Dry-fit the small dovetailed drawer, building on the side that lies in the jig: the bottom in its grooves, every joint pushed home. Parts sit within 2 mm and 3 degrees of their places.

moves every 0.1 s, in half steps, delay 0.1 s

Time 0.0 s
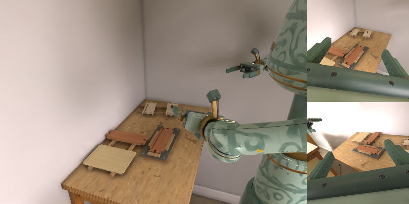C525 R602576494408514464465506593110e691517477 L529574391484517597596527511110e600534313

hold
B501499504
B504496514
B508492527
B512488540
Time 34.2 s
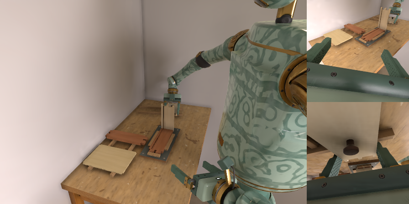C525 R527652531490582443599500483070e568562518 L525608367455517588588527540110e599580268

R500480500
R503468501
R503456501
R500450500
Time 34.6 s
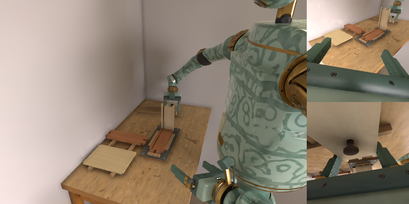C525 R527646531490582443599500483070e573556522 L525608367455517588588527540110e599580268

R500452500
R500462500500500500500
R500474500
R500488500
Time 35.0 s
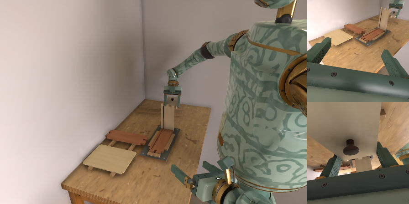C525 R527637531490582444599500483070e577550524 L525608367455517588588527540110e599580269

hold
R500498500
hold
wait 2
R489494498504502499500
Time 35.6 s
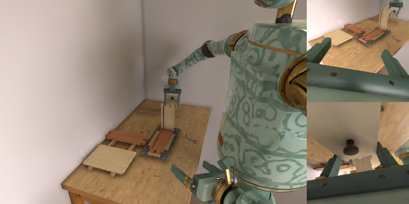C525 R527637531490582443599500483070e577549524 L525608367455517588588527540110e599580268

R474488495509504496500
R460482489515506494500
R448476485521508494500
R437470481527510492500
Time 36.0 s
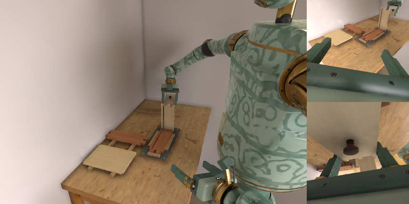C525 R520634529491587451598499479070e577546525 L525608367455517588588527540110e599580268

R433468476530512489500
R434472471532512488500
R441474469532512488500
R446476465532512488500e456486491
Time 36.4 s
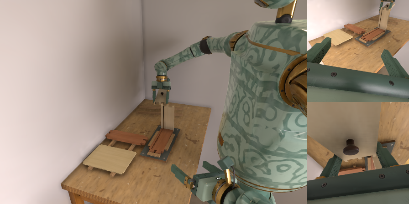C525 R506628524495596472595496470070e571544524 L525608367455517588588527540110e599580268

R452478463534512487500
R458480456534512487500
R465484451534510489500
R470486447536508489500
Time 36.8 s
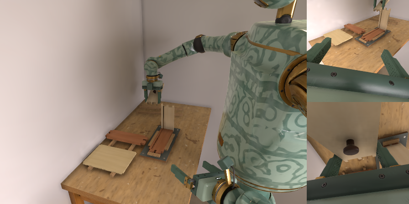C525 R496623515503600497592497460070e559541520 L525608367455517588588527540110e599580268

R475488443536508487500
R481492437534508487500
R486496428534506487500
R495500423534504487500
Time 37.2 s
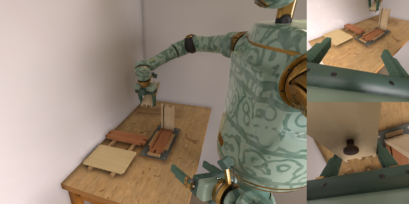C525 R490621502512597523589500454070e543541511 L525608367455517588588527540110e599580268

R499502417536502489500
R506506412535500491500
R512510408535500491500
R519516408533498492500
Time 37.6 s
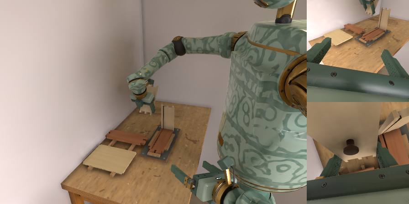C525 R490622483520586548588506453070e527542494 L525608367455517587588527540110e599580268

R524520405532496494500
R528522404530496495500
R530526408528496496500
R532534415525494499500
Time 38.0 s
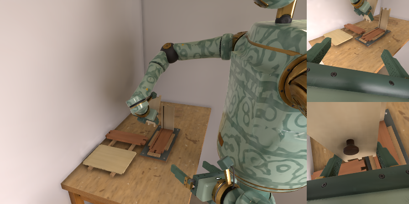C525 R495627462522570568590513458070e516548470 L525608367455517587588527540110e599580268

R531540422523494500500
R526542439519496499500
R520540456513496501500
R512534474
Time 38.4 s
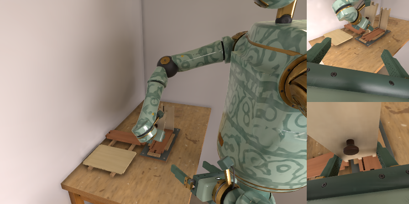C525 R501635448520559579591519463070e515556453 L525608366455517588588527540110e599580268

R507526489
R503516497500500500500
hold
hold
